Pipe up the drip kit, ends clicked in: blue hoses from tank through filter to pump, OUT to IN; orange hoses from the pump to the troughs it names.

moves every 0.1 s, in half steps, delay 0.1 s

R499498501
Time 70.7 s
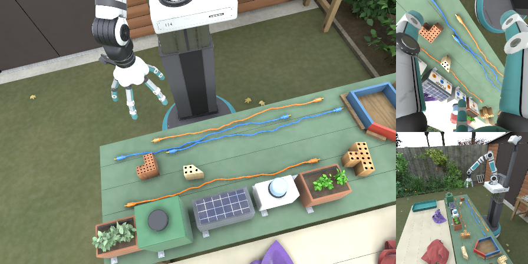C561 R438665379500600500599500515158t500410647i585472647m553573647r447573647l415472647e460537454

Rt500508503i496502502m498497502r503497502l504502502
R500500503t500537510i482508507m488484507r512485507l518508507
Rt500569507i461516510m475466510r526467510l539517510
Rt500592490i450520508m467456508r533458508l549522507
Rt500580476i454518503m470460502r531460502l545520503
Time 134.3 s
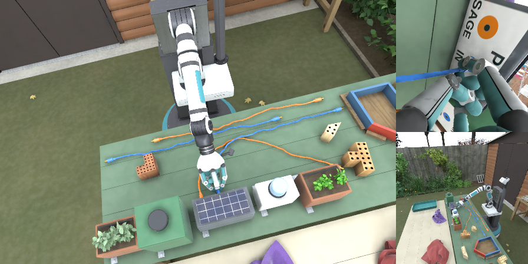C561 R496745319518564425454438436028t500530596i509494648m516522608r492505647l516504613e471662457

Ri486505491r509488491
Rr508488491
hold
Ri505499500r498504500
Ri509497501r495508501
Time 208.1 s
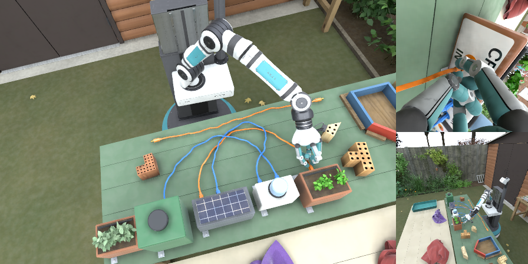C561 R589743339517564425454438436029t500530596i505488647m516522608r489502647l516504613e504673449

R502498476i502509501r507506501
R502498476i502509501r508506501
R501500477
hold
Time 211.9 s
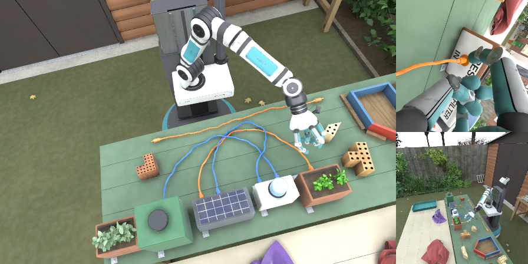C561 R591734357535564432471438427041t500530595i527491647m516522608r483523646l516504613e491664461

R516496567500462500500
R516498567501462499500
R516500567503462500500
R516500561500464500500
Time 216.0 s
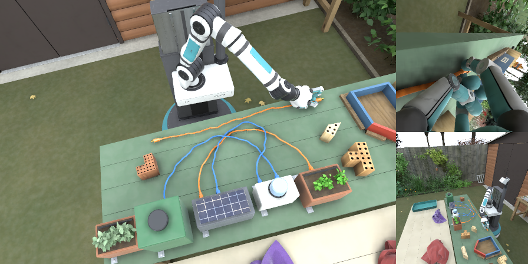C561 R614756421575564516563438453029t500530596i510496647m516522608r494509647l516504613e494665462

Ri485505492
hold
Ri486506491
R499498501
R499482501r508489492
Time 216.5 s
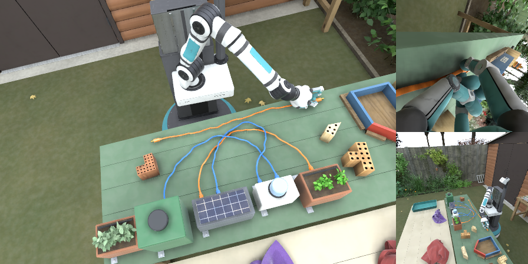C561 R614756421575564516563438453029t500530595i510496648m516522608r493508648l516504613e494665462

R499458501500504500500
R496430501500512500500
R493412498500522500500
R482406484499528501500
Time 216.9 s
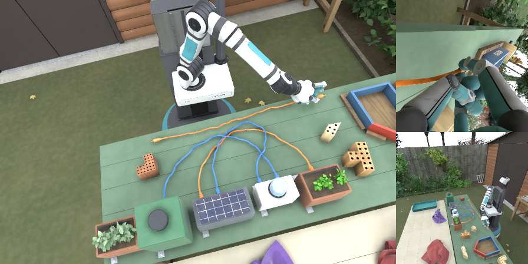C561 R613745421576564511560438449028t500530596i508494647m516522608r492506647l516504613e490663465

R473414471499528501500
R479446478500518500500
R492480491
R499498499
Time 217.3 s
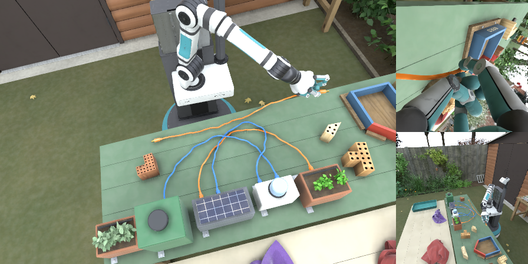C561 R609731417576565499551438440028t500530595i508494647m516522608r492506647l516504613e480660472

hold
hold
hold
R469490466500514500500
R440482430500526500500
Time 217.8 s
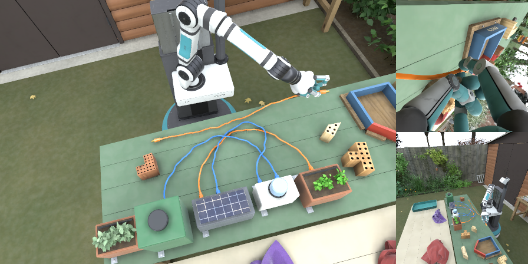C561 R609731416576565499551438440028t500530596i508494647m516522608r492506647l516504613e481660472

R429484419501530501500
R429494419501532501500
R430498417499532501500
R429498419499530501500
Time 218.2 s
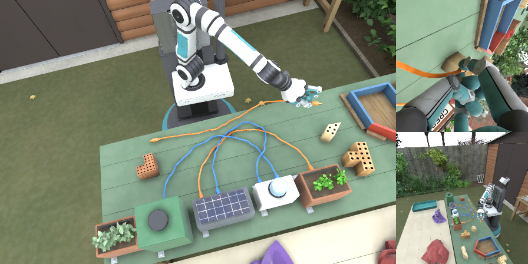C561 R595728399574565483537439430028t500530595i508494647m516522608r492506647l516504613e475659474

R428496420499532501500
R425496423501532501500
R420498427501532501500
R414500432499532501500
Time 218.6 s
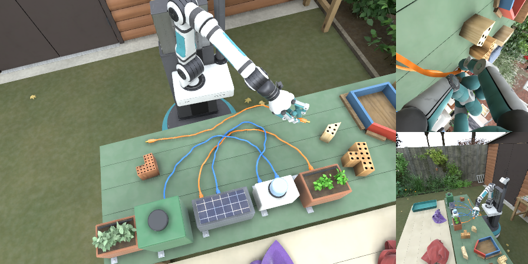C561 R577728379567566464518440422028t500530596i508494647m516522608r492505647l516504613e471659476

R408498441499532501500
R405496446499532501500
R404498450501532501500
R404498450501532501500
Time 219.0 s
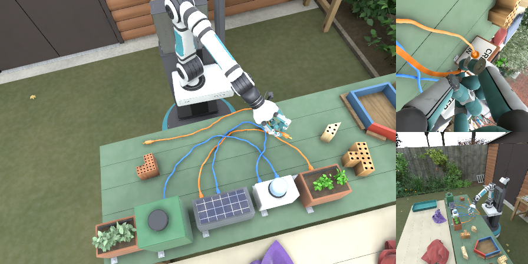C561 R560728367557566451502439421028t500530595i508494647m516522608r492505647l516504613e469659479

R404500450500530503500
R403500449499530501500
R403500449500532500500
R404500450501532501500
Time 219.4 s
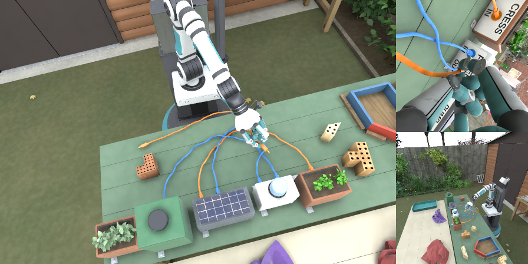C561 R538728356544566440484440422029t500530596i508494647m516522608r492505647l516504613e467659482

R404500447500532503500
R408506443499532501500
R427520437500530500500
R448536433501528501500
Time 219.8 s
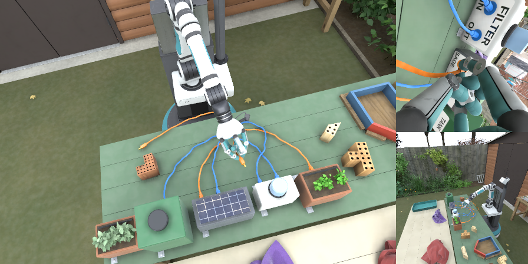C561 R517729344528567431466440428028t500530596i508494647m516522608r492505647l516504613e468659480

R474542440501522501500
R494538456499514501500
R502522476
hold
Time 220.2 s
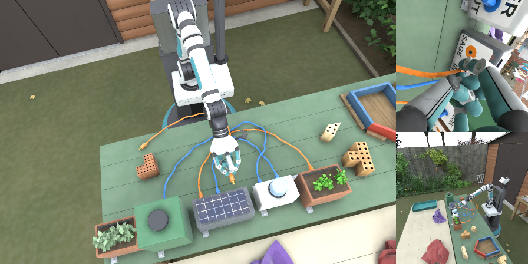C561 R510738330516567428455440434029t500530596i508494647m516522608r492505647l516504613e472660466

hold
hold
hold
hold
R503510497
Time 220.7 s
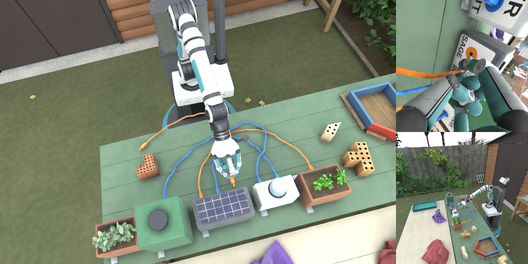C561 R510738330516567428455440434028t500530596i508494647m516522608r492505647l516504613e472660466

R507522493499500499500
R506526492
R503522492
R500514492
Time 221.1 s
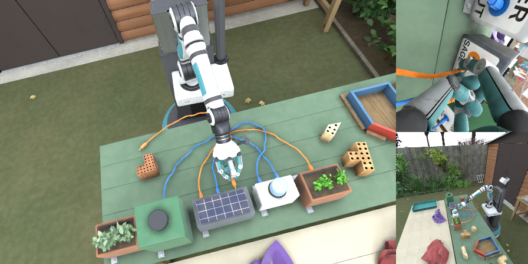C561 R512742328516567427454440435029t500530595i508494647m516522608r492505647l516504613e473661463

R499506493
R499502493
R500498492
R500496492
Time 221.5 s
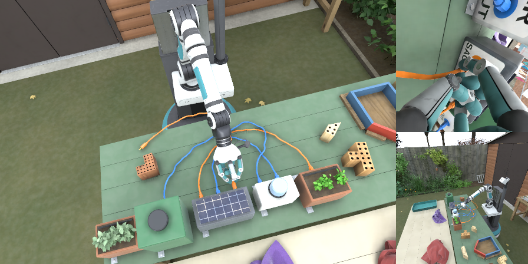C561 R512745326516567427454440435028t500530596i508494647m516522608r492505647l516504613e474661460

R500496492
R500494489497500497500
R500494486494500497500
hold
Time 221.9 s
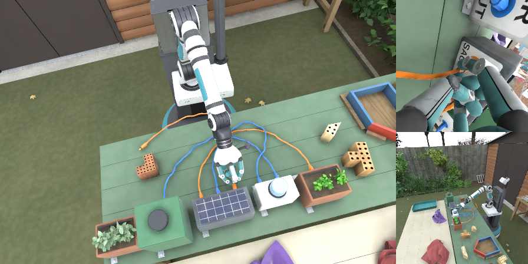C561 R513744324517566427454439435029t500530595i506491646m516522608r490503646l516504613e475662459

R499496493
hold
hold
R500496489497500500500
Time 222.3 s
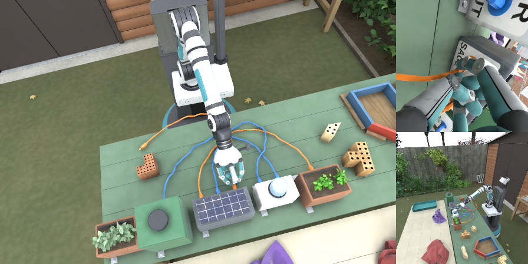C561 R513744323517565426454439436029t500530596i506491646m516522608r489502646l516504613e475662459

R502494482496502498500
R502494476492502497500
R502494476490500498500
R502494476493500498500
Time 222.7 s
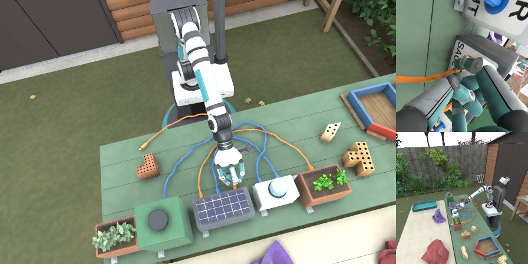C561 R513744321517563424453437438031t500530595i503487645m516522608r487498645l516504613e475662457

R504494475
hold
R501498483
R501496483
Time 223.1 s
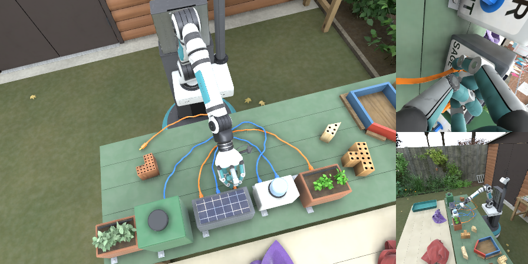C561 R514743320517562423453437439032t500530596i502485644m516522608r485497644l516504613e475662456

R501494483
hold
R500494486
hold
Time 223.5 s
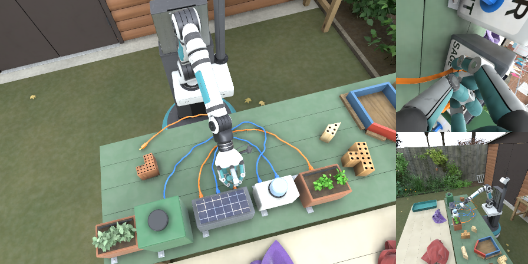C561 R514743320517562423453437439032t500530595i502485644m516522608r485497644l516504613e475662456

hold
R499498493499500499500
R497504500500500500500
R496506507503500500500
R494506514
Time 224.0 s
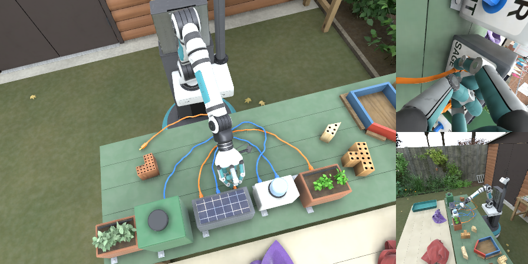C561 R513744321517563424453437438030t500530596i504488645m516522608r487500646l516504613e475662457

R494504514503500500500
R495500513503500500500r511493493
R497498508503500500500i487507491r510490492
Ri486506491
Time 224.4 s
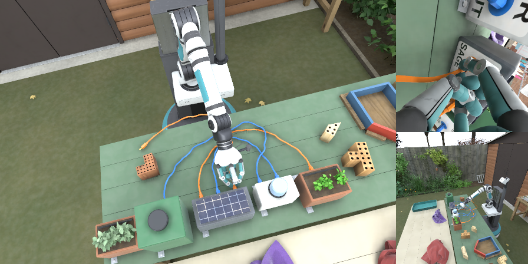C561 R513745323517564425453438437029t500530595i509495647m516522608r492506647l516504613e475662458

Rr509488491
hold
Ri504499500r497504500
Ri509497501r494508501
hold
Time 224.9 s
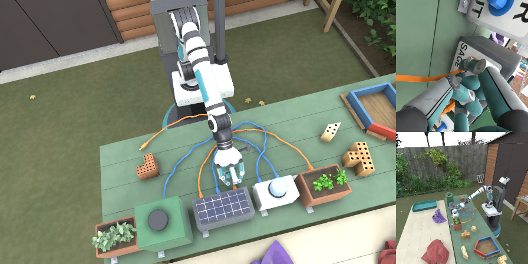C561 R513745323517565426453439436030t500530596i509494647m516522608r491507647l516504613e475662458

R497498503i509497500r495508500
Ri510498500r496509500
Ri510499499r496509499
hold
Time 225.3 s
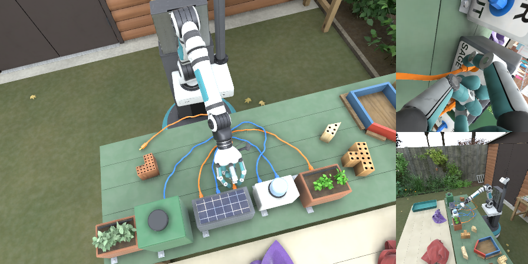C561 R513745323517565426453439436037t500530595i520491647m516522608r485517647l516504613e475662459

Ri505500500
Rr499502500
hold
Ri501500500
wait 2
